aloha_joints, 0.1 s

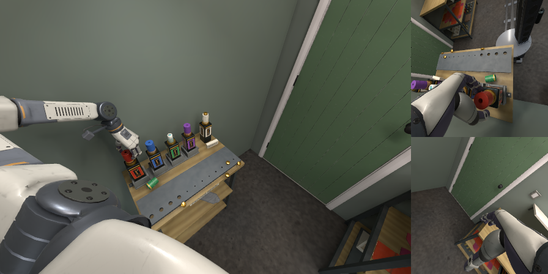R joints -1 142 -33 122 -32 7 163, 427 -456 392, 0 0 -100, 100 0 0, 96, tips 15 -12 123, 21 106 124, 4 106 125, -13 107 122, -28 104 102. L joints 36 105 -66 97 118 -58 -88, 298 588 233, -13 35 -93, -30 88 38, 48, tips 15 -15 125, 23 -78 126, 7 -78 126, -10 -41 65, -22 -39 58. Torso joints 849. Base. Head 32 44. Camera 120 44 765, 61 38 -69, 53 -85 0
[0.621, 1.840, -1.160, 1.700, 2.051, -1.011, -1.536, 0.50, 0.015, -0.015, 0.125, 0.023, -0.078, 0.126, 0.007, -0.078, 0.126, -0.010, -0.041, 0.065, -0.022, -0.039, 0.058, -0.025, 2.472, -0.582, 2.132, -0.566, 0.120, 2.850, 1.00, 0.015, -0.012, 0.123, 0.021, 0.106, 0.124, 0.004, 0.106, 0.125, -0.013, 0.107, 0.122, -0.028, 0.104, 0.102, 0.849, 0.000, 0.000, 0.000, 0.559, 0.768]

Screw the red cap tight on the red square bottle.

[0.576, 1.890, -1.172, 1.735, 2.052, -0.827, -1.051, 0.50, 0.015, -0.015, 0.125, 0.023, -0.078, 0.126, 0.007, -0.078, 0.126, -0.010, -0.040, 0.066, -0.021, -0.039, 0.058, -0.025, 2.472, -0.583, 2.132, -0.566, 0.121, 2.850, 1.00, 0.015, -0.012, 0.123, 0.021, 0.106, 0.124, 0.004, 0.106, 0.125, -0.013, 0.107, 0.122, -0.028, 0.104, 0.102, 0.849, 0.000, 0.000, 0.000, 0.558, 0.768]
